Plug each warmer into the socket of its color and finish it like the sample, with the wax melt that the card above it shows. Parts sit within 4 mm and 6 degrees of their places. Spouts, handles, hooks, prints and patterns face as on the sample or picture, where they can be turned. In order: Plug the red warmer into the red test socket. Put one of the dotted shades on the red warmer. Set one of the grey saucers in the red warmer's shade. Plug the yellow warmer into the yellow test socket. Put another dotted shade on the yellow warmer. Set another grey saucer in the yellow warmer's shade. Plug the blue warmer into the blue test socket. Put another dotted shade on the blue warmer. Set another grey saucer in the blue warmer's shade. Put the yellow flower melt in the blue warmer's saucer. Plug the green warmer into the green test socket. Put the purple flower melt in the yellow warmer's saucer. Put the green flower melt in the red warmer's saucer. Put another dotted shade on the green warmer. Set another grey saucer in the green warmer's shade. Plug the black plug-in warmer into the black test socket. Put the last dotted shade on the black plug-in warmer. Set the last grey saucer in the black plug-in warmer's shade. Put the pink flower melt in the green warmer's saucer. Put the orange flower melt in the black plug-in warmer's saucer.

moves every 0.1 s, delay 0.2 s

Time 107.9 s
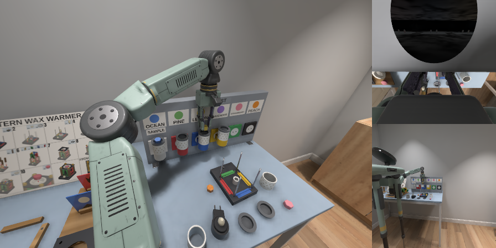C530 R521568368500600500595500531027e457538312

R499516500
R499511500
hold
hold
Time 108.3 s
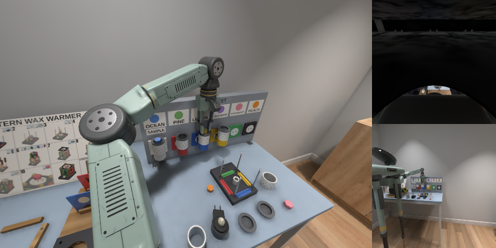C530 R521573368500600500596500530027e455540313

hold
R500501500500499500517
hold
hold
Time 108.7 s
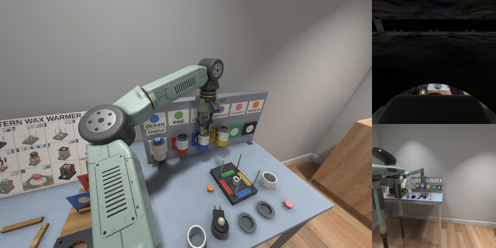C530 R521574368500600500595500530027e454540313

R500500500500501500500
hold
R500498500
R497491498
